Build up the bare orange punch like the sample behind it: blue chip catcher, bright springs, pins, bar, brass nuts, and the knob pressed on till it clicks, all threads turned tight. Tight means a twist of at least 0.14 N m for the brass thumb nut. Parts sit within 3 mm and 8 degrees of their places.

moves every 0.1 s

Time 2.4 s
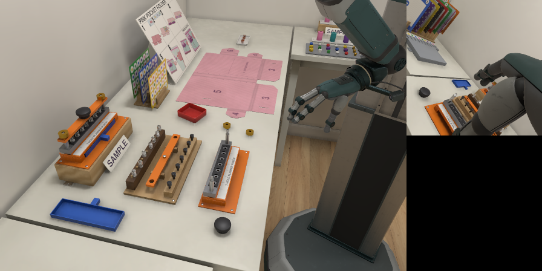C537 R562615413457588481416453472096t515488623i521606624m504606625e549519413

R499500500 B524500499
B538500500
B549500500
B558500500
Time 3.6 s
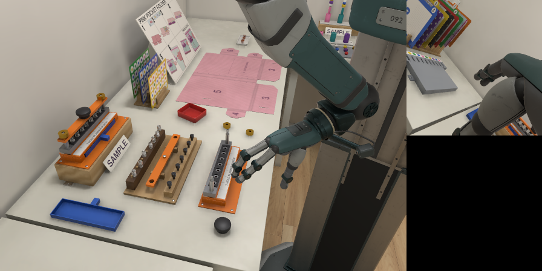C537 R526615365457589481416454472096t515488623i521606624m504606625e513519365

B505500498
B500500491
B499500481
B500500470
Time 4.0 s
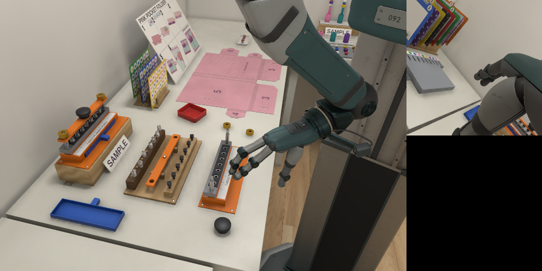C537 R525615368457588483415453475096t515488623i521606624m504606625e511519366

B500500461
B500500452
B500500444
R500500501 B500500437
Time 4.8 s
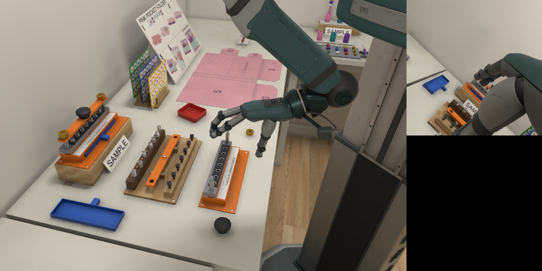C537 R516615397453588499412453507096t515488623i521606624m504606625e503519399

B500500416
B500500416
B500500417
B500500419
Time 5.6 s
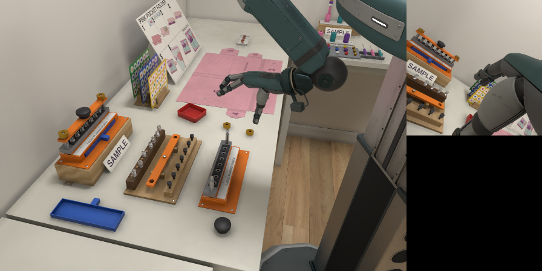C537 R521615435458588520424453546096t515488623i521606624m504606625e510519443

B500500446
B500500455
B500500464
B500500473
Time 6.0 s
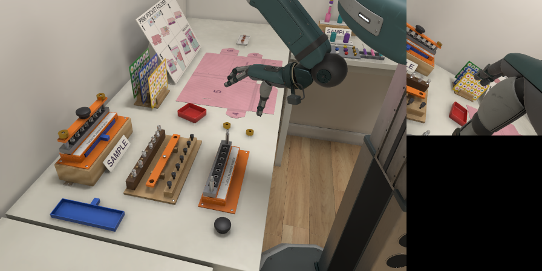C537 R525615445461588525430453555096t515488623i521606624m504606625e516519455

B500500483
R500500499 B500500493
hold
hold
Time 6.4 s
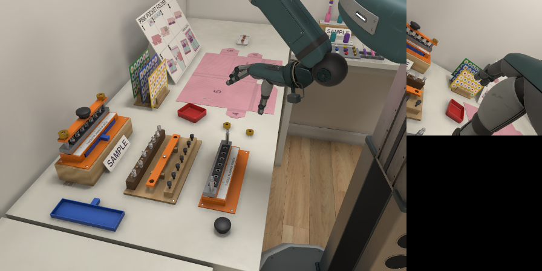C537 R526615446461588526432453556096t515488623i521606624m504606625e518519458

hold
hold
Rt522513500i500498500m500484500
Rt523521501i501486503m500476500
Rt519536501i501476504m499481502
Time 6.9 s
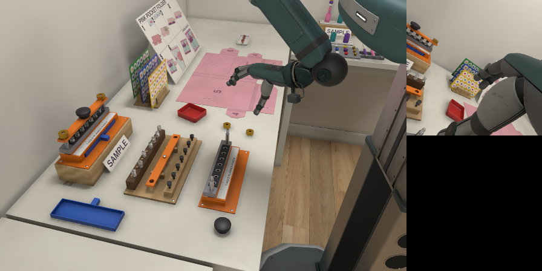C537 R526615446461588526431453556083t532499624i521601625m504593626e518519457

Rt509542497i502476503m500478497
Rt505538494i501476500m500479495
Rt505527493i499476497m501479494
Rt505514495i498477495m500483495
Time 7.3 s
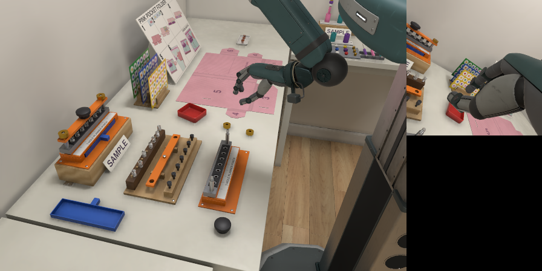C537 R526615446461588526431453556010t542543620i523569627m504566622e518519457

Rt507506497i498478493m501484496
Rt507502497i499484494m501485495
Rt507501497m501486495
Rt507501497
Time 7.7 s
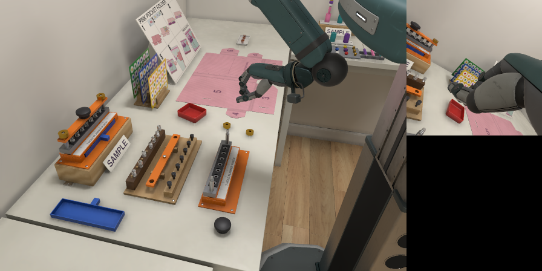C537 R526615446461588526431453556000t550549616i521547620m505547616e518519457

Rt507501498
R499501499498500500500t507501498
R495509496488503500500t507501497
R490517491477506500500t507501497
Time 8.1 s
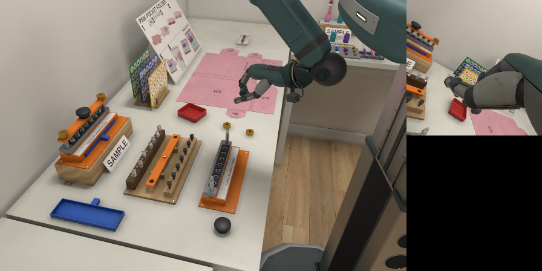C537 R525617445461590520432457560000t559550613i521545620m505543614e517518457

R486522487469510499500
R484524484465513497500
R485522482465516495500
R488518481466519493500
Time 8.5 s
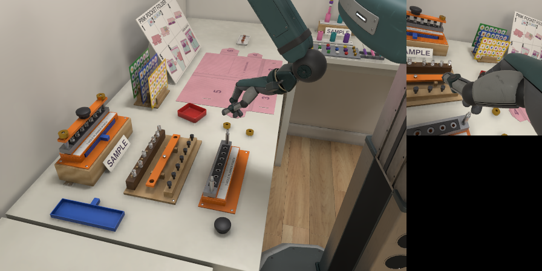C537 R519627437465592483445494583000t564551611i521545620m505543614e512509451

R491512481467522491500
R494508481469524488500
R498504481472526486500
R501500481475527484500
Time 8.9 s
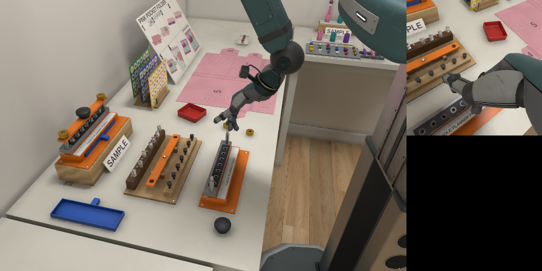C537 R516631428467583455479540589000t564551611i521545620m505543614e508498442

R505495481479529482500
R508491482482529480500
R510489485487526481500
R509490488492520484500
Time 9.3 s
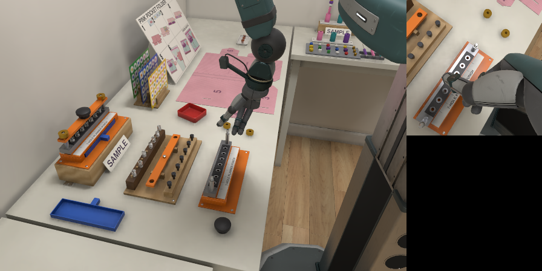C537 R519627420468579448526561575000t564551611i521545620m505543614e507485433

R506493493496513490500
R503497496498506495500
R501499499499502498500
R500500500
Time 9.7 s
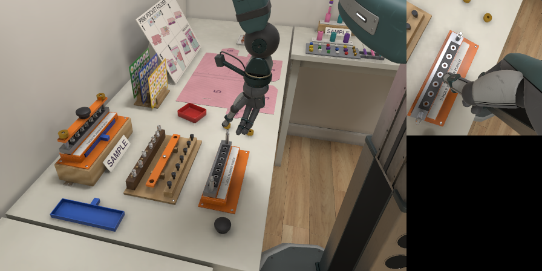C537 R521626418469580449541560568000t564551611i521545620m505543614e507481430

hold
hold
R486498497500497500500
R472495493500494500500
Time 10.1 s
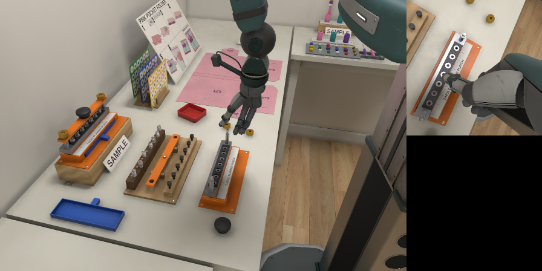C537 R517625417470580448540560569000t564551611i521545620m505543614e507480429

R459493490500493500500
R453493489500492500500
R449492489500492500500
R449492488500493500500
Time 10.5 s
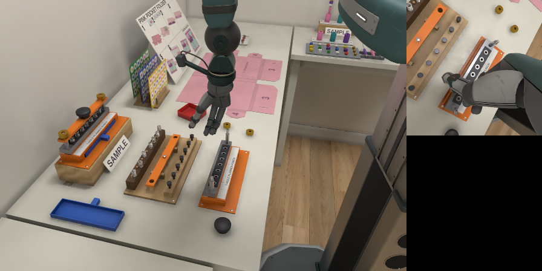C537 R497622413476580445532560573000t564551611i521545620m505543614e506475420

R448492488500494500500
R448492488500495500500
R448492488500495500500
R448492488500495500500
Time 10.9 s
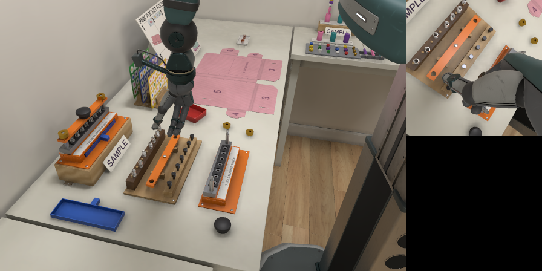C537 R476619407481580443526560576000t564551611i521545620m505543614e506474413

R449493488500496501500
R449492488500497501500
R448492488500497501500
R449492488500497500500
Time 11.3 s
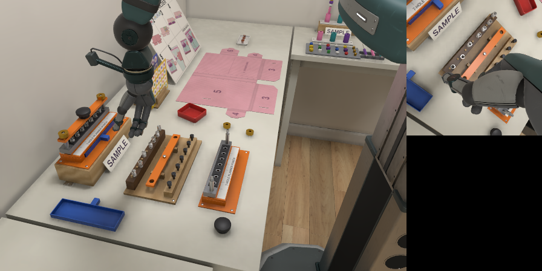C537 R454615402484580442522560577000t564551611i521545620m505543614e504479409

R450492488500497500500
R451493488
R457494490500498501500
R465495492500498501500
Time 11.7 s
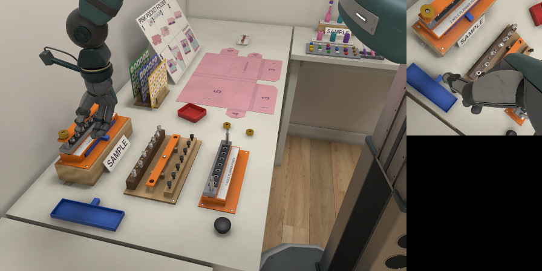C537 R435613397486580442520560578000t564551611i521545620m505543614e502488406

R480496496
hold
R499499500
R500500500
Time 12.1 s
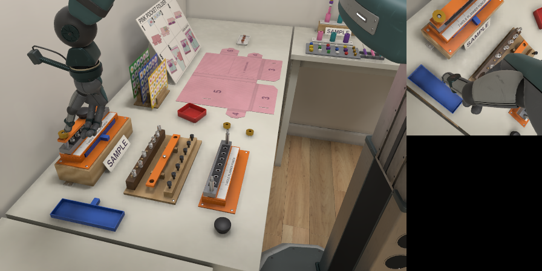C537 R432612397486580442519560578000t564551611i521545620m505543614e501491405

hold
R500503500e500503500
R500508500e500508500
R501514500e500514500
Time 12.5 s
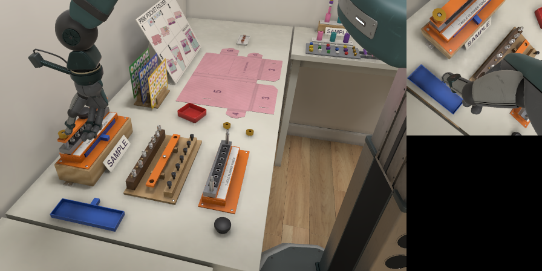C537 R432614396486580442519560578000t564551611i521545620m505543614e501493405

R500520500e500520500
R500525500e500525500
R500529500e499528500
R500526500e499525500
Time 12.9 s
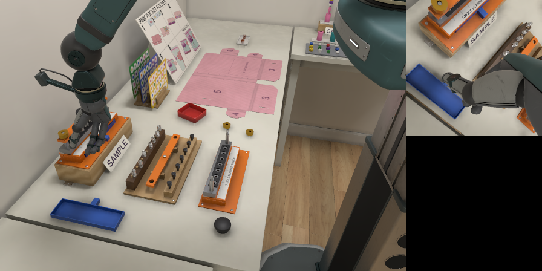C537 R432625396486580442519560578000t564551611i521545620m505543614e501503405

R500521500e500521500
R500519500e500519500
R501519500e500519500
R500518500e500519500
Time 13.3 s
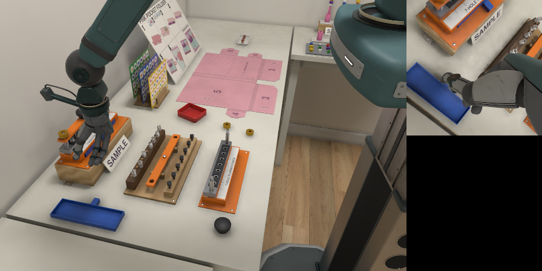C537 R432634396486580442519560578000t564551611i521545620m505543614e501512405

R500521500e500522500
R500523500e500523500
R500522500e500522500
R500520501e500520500
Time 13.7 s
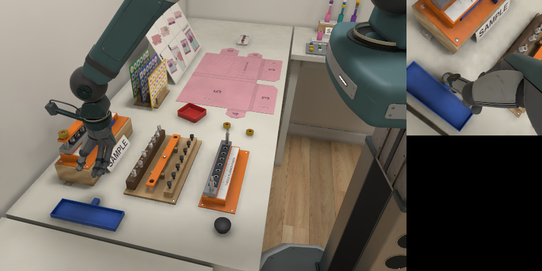C537 R432643396486580442519560578000t564551611i521545620m505543614e501521405

R500520501e500520500
R500519500e500519500
R500518500e500519500
R500520500e500520500
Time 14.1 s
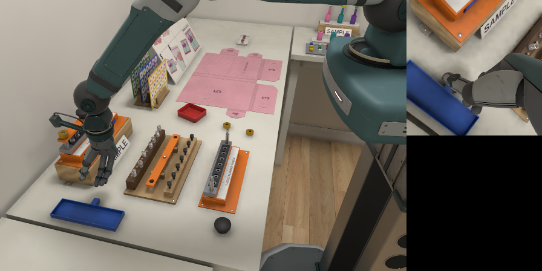C537 R432651397486580442519560578000t564551611i521545620m505543614e501529405

R501520500e500520500
R500516500e501517500
R500510500e501511500
hold
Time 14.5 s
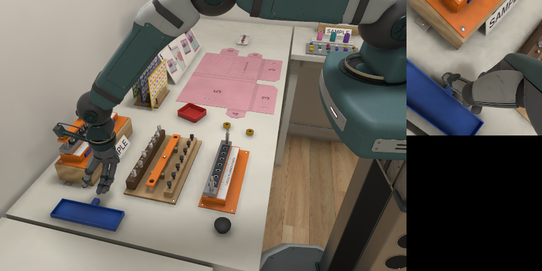C537 R432657396486580442519560578000t564551611i521545620m505543614e501536405

hold
hold
hold
hold
R499510500
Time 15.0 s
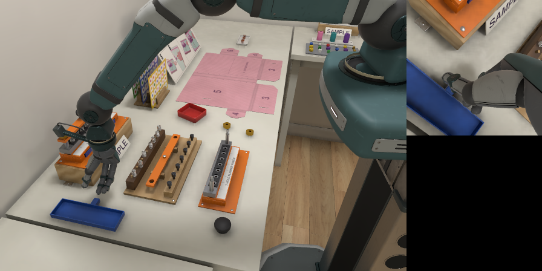C537 R432657397486580442519560578000t564551611i521545620m505543614e501536405

R497519499
R497523499
R498520500
R500518500
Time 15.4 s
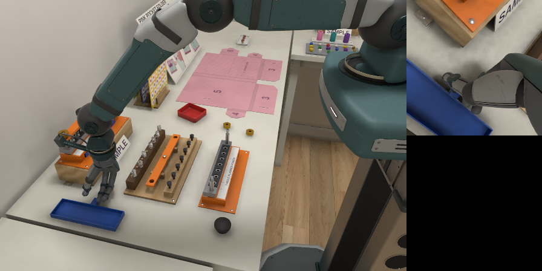C537 R431665396486580442519560578000t564551611i521545620m505543614e500544405

R500515500
R500510500
hold
Rm500501500
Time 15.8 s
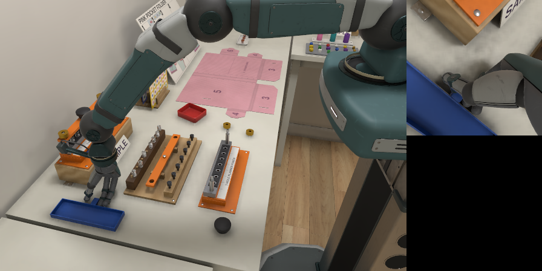C537 R431669396486580442519560578000t564551611i521545620m505542614e500548405

Rm500502501
Rt493499503m500503501
Rm500503502
Rt493499503m500504503
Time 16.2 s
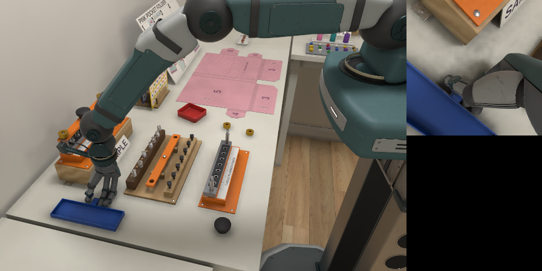C537 R431669396486580442519560578000t559550613i521545620m505542613e500548405

Rt493499502
Rt493499502m500504503
Rt493499502
Rt493500503
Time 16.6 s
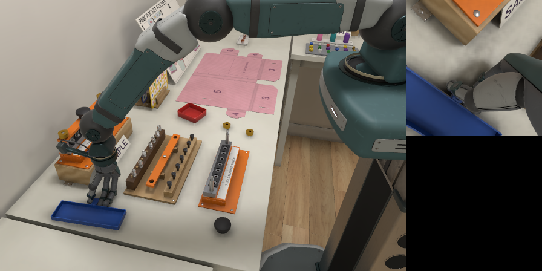C537 R431669396486580442519560578000t551548616i521545620m505543614e500548405

Rt493502502i499499500
Rt493504501
Rt493503501m500503502
Rt493503502
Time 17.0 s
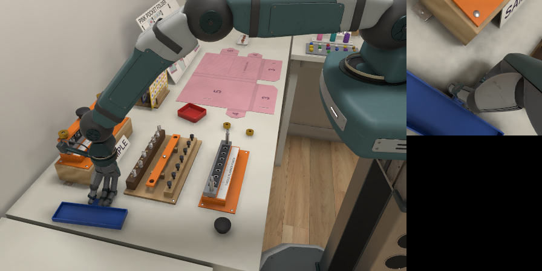C537 R430669396486580442519560578000t548548618i520545620m505544614e500548405

Rt493502502m500502502
hold
R501500500
R501491500
R501479500500499500500
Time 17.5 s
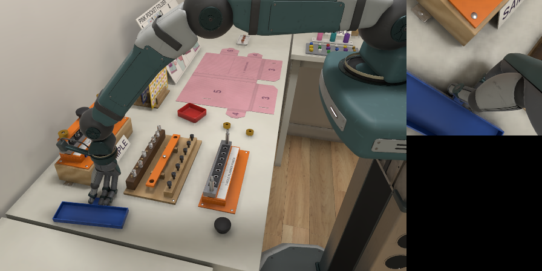C537 R431666396486580442519560578000t548548619i520546620m505545616e500546405

R503464501500493500500m500498498
R507455503500485500500m500496497
R512455505500474499500m500495496
R517462506500465499500m500498499
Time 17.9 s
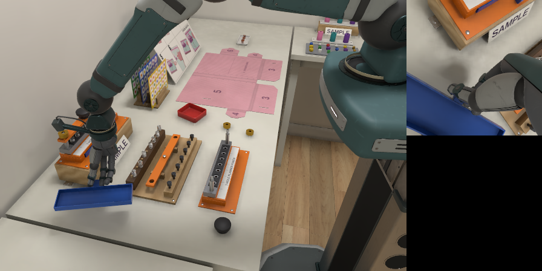C537 R435649398503580440497560580000t548548619i520546620m505541613e502530406

R519472507500461500500m500501500
R519480506500459500500m500502501
R519487505500458499500
R519491505500459499500
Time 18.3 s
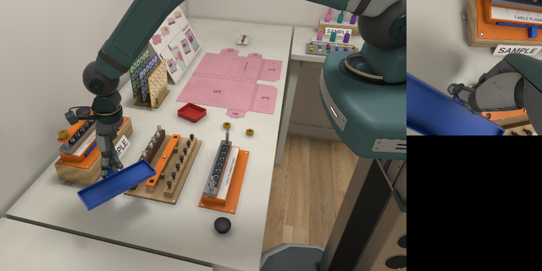C537 R445641400536580451453560564000t548548619i520546620m505542613e505520408

R519494505500459500500
R519495504500458500500
R520497503500459500500
R521499503500459500500
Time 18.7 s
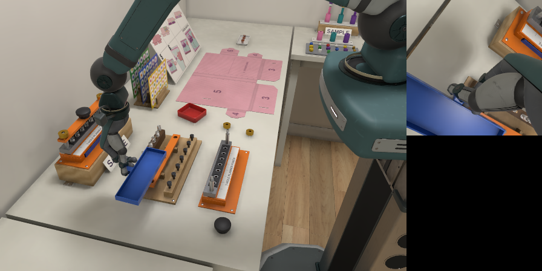C537 R454639403557580480425560527000t548548619i520546620m505542613e507516408

R521500503500459500500
R521499503500459500500
R521500502500459499500
R522500502500459499500
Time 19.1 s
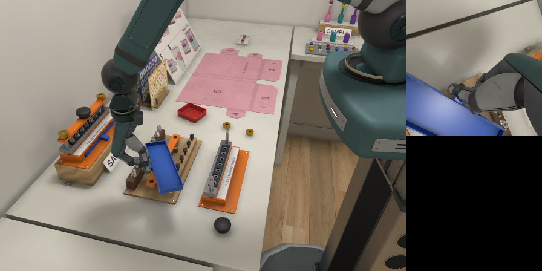C537 R463639406558580515423560480000t548548619i520546620m505542613e509512407

R523500503500458500500
R523499504500458500500
R524499504500459500500
R524500504500459500500
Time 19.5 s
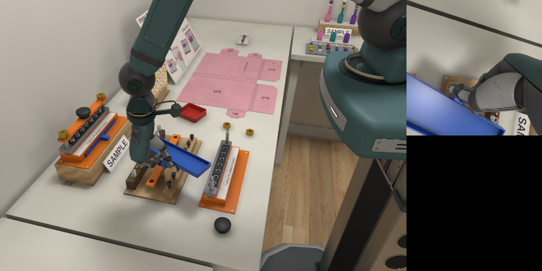C537 R472639408539580546447560440000t548548619i520546620m505542613e512507406

R524500504500459499500
R524500504500459499500
R525500505500459500500
R526500507500459500500
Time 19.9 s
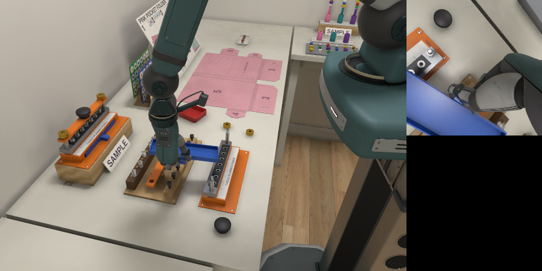C537 R481639411506580560491560421000t547548619i520546620m505542613e515501404

R526500507500459499500
R526500508500459499500
R526500508500459500500
R527500509500459500500
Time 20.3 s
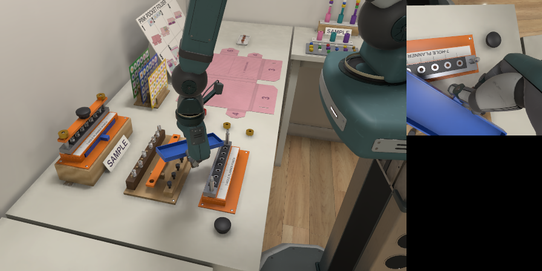C537 R491639414471580553537560429000t547548619i520546620m505542613e519497405

R527499509500459500500
R527500510500459499500
R525500510500461499500
R523500509500466499500
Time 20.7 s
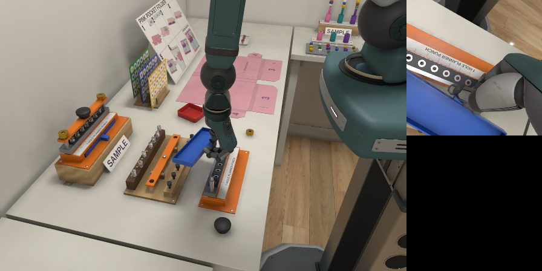C537 R501639417447580529570560461000t547548619i520545620m505542613e522493409

R514500505500479500500
R505500502500492500500
hold
hold
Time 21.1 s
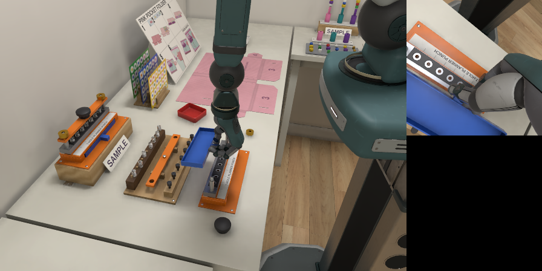C537 R503639418444580522574560470000t547548619i520545620m505542613e522493411

hold
hold
B496500499
B484500499
B467500500
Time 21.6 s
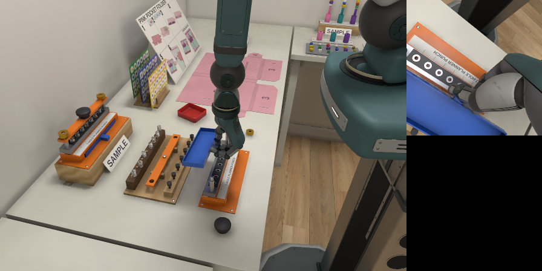C537 R505640418445580522574560470000t547548619i520545620m505542613e525493410

B454500500
B450500500
B455500500
B466500500
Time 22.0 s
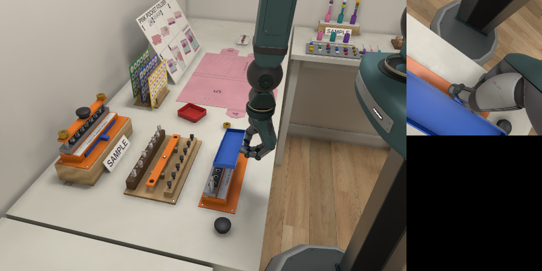C537 R525639416444580522574560470000t547548619i520545620m505542613e544493409

B482500500
hold
hold
hold
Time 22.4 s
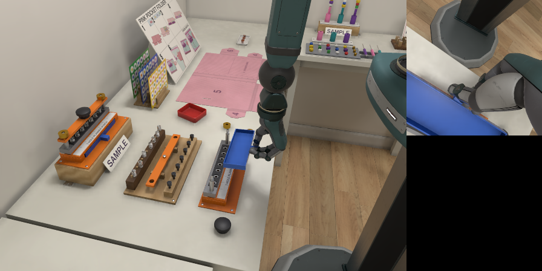C537 R529639416444580522574560470000t547548619i520545620m505542613e548493409

hold
hold
hold
hold
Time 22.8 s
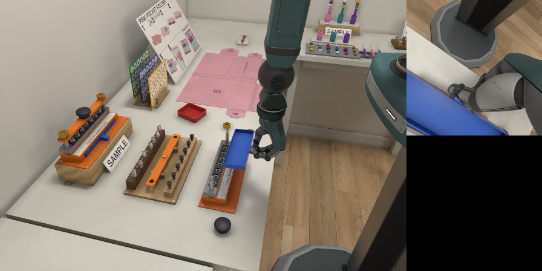C537 R529639416444580522574560470000t547548619i520545620m505542613e548493409

hold
hold
R509509498
R517520496
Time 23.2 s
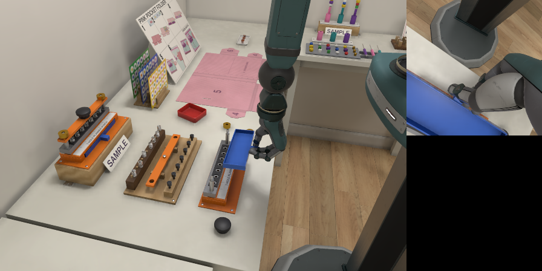C537 R530641416444580522574560470000t547548619i520545620m505542613e547494409

R517532496
R511539497
R505537498
R502529499
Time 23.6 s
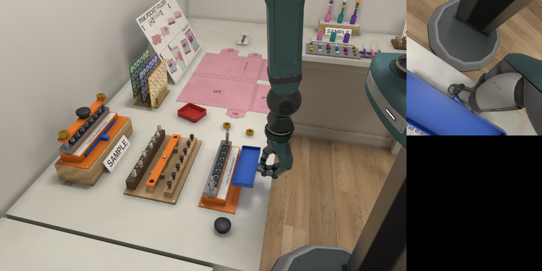C537 R535655415444580522574560470000t547548619i520545620m505542613e537508408

R501518500
R501509500
hold
hold
